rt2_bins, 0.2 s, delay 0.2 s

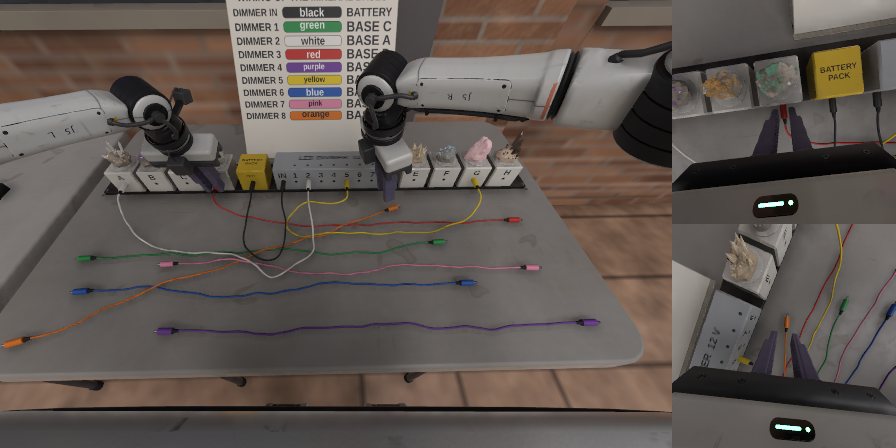R 565 -112 81, 14 -18 -97, -95 -30 -8, 26. L 608 300 52, 29 1 -96, 3 -100 0, 19. Base. Head 0 53. Camera 145 0 506, 61 0 -80, 0 -100 0

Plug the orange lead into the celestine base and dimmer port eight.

0 128 128 128 128 128 128 204 116 129 147 130 126 146 204 128 128 128 128 128
